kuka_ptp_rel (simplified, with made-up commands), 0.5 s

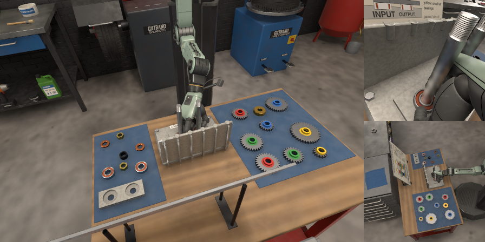R joints -22 -10 108 -20 -61 63, 517 142 29, 16 30 -94, 87 -49 -1, 24, tips 22 26 130, 22 84 131, 8 54 76, -14 51 68. Torso joints 708. Base. Camera 1082 241 666, -68 -20 -70, -23 97 -6

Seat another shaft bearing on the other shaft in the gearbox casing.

PTP_REL {A1 -0.01, A2 -0.01, A3 -0.13, A4 -0.04, A5 0.14, A6 0.07}
GRIP(25.8)
SET_thumb({thumb_x -0.5, thumb_y -14.8, thumb_z 5.3})
SET_index({index_x -2.0, index_y 15.2, index_z 5.7})
